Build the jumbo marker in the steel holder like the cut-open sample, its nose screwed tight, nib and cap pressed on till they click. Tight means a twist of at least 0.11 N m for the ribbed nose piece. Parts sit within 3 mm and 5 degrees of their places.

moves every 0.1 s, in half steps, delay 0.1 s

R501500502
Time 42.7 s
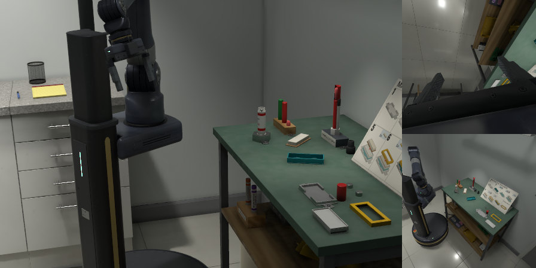C519 R450619713528594481572493569110e443544806

B499498496
B498493485
B496486470
B493479456
B491474445
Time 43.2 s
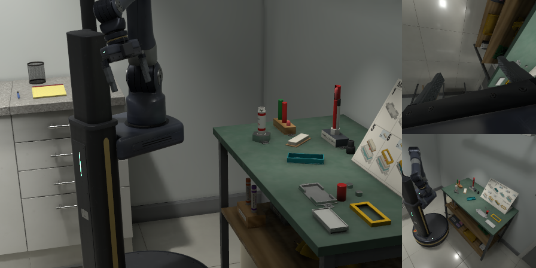C519 R445619707527594478577493563110e446544800

B489470436
B488468431
B487467429
B488467429
B489469434
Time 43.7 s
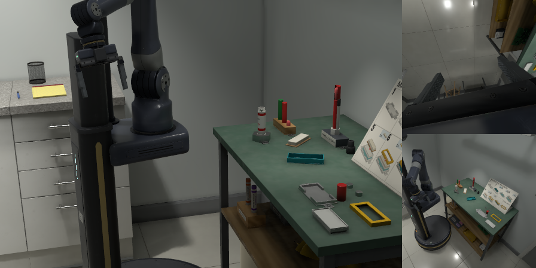C519 R426619689520594472591493541110e451544779

B490473441
B492478452
R501498502 B495484466
B497490479
B499495493
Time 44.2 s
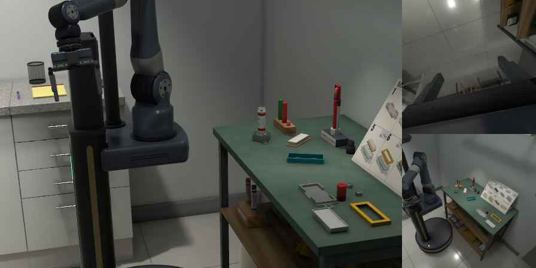C519 R412619681516594470596493526110e451544766

B500491499
B499480500
B499466500
B499455500
B498447499
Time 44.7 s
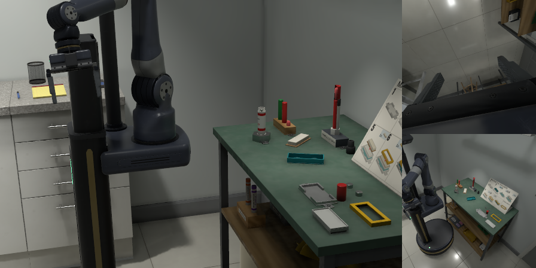C519 R415619668515594469596493526110e454544753

B498441498
B498437498
B498435499
B498437499
B498441499
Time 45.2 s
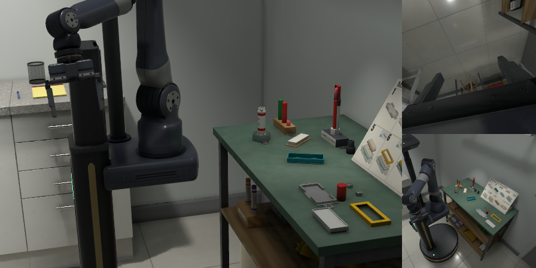C519 R421619635515594469596493525110e461544720

B499447499
B499456499
B499467499
B499478500
hold
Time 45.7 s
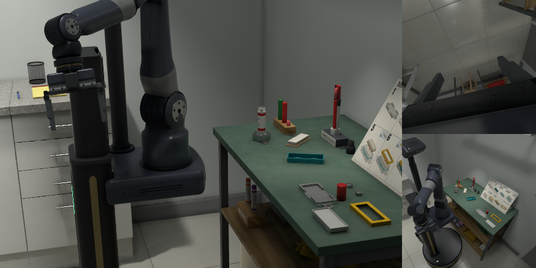C519 R426619614515594470597493525110e465544699

hold
hold
hold
hold
hold
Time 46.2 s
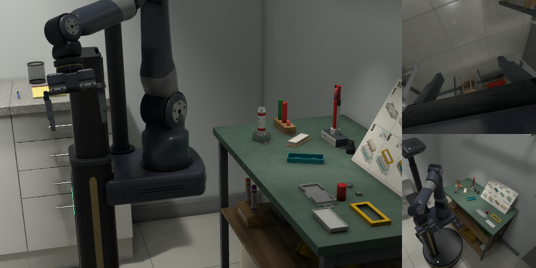C519 R426619614515594469597493525110e465544698

hold
R521500488499488503460
R541502471498474505460
R565504455497460508460
R583506447496450509460
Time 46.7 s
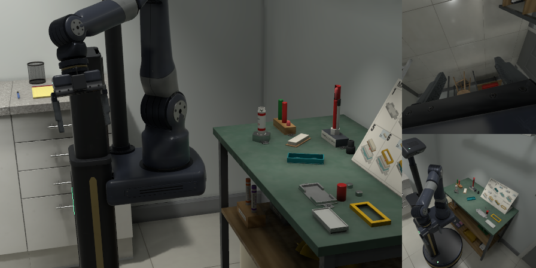C519 R434620608517594471591497542090e465544696

R597506448494444510460
R602504449494442510460
R606502456493444508462
R610502461491444509500
R610502470491444509500
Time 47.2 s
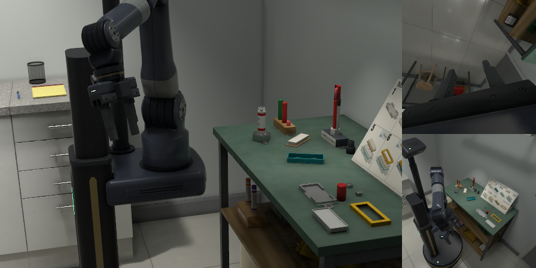C519 R461621595522595476557508582045e466545689

R613500475492444506500
R615498481492444506500
R615500488492446506500
R615498494489448505500
R614498499491448504500
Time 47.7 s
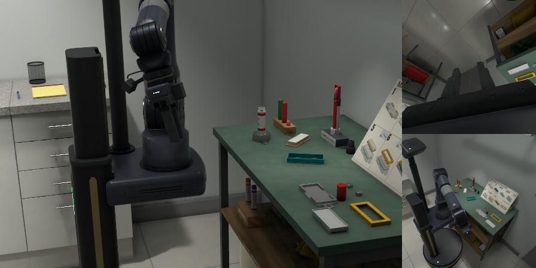C519 R492621591526595481509517598034e471546684

R615496508491448504500
R614498513491450504500
R613498520491448504500
R611496525491450504500
R612496532490450503500
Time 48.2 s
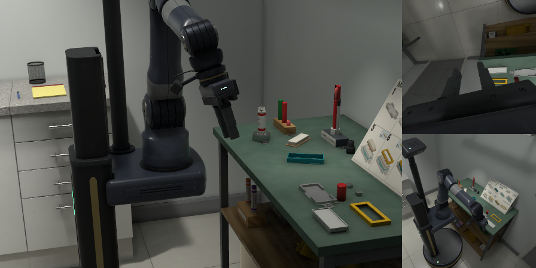C519 R522620594529595487461524589034e478547680

R610496537490450503500
R606494543490452503500
R602494548492452502500
R602496552492452502500
R599496556491452500500
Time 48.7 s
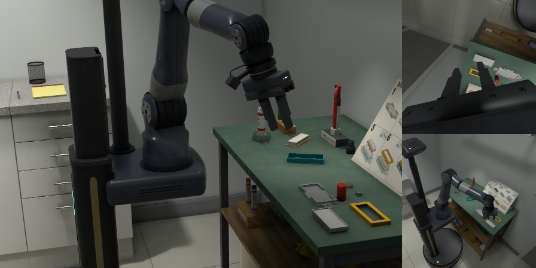C519 R551620606531595493425529560034e487548679

R594494563491454500500
R592494568491454500500
R589494572491454500500
R585496576491454500500
R579496579491454500500
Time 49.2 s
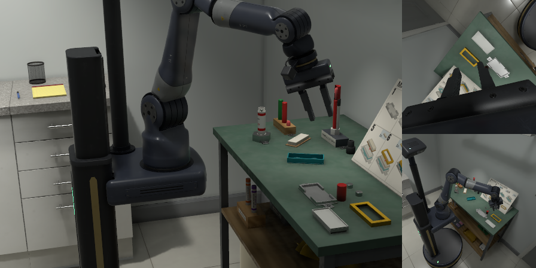C519 R576618625532595498407532520034e495550682

R577496583491454500500
R573496589492456497500
R569498591492456497500
R564498593492456497500
R559498596492456497500
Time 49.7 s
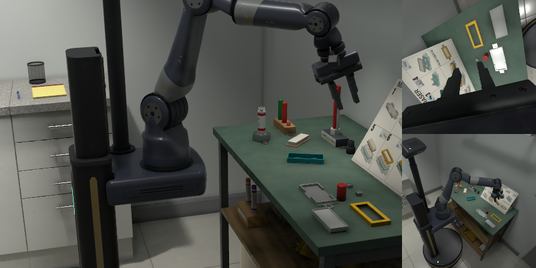C519 R596618649532595504408532477034e503551686

R553498599492456497500
R552500604492456497500
R547502604492458497500
R542502607492458497500
R536504609492458497500
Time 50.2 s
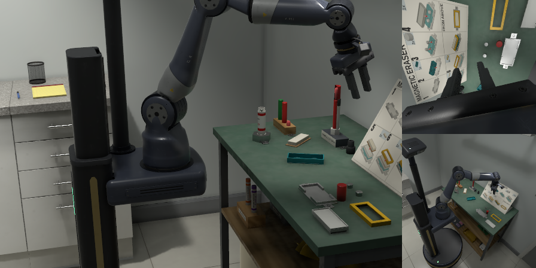C519 R609618677531595509426530440034e510553693

R531506607494458496500
R527506609493458495500
R520508608493458495500
R515510611494460496500
R511512613494460496500
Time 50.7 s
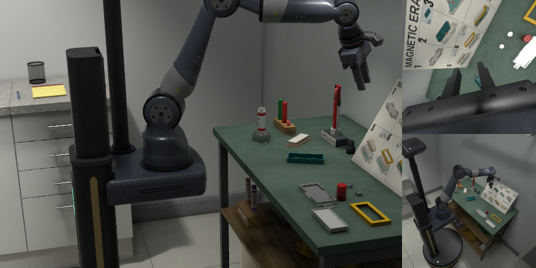C519 R616621707530594514456527414034e515555702

R506512611493460495500
R502514613493458495500
R496518614496460496500
R492520609496462496500
R487520609495460494500
